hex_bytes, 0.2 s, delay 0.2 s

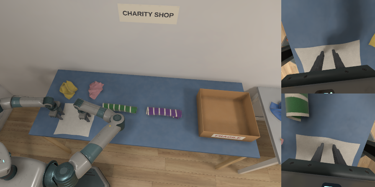R -475 1392 620, 0 100 0, -9 0 -100, 37. L -715 1393 641, 0 100 0, 9 0 100, 36. Base. Camera 2245, -1 85 53, 100 2 0

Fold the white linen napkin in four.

8007FA81D800800800B5B7FC8018198038017F2B8E800800800
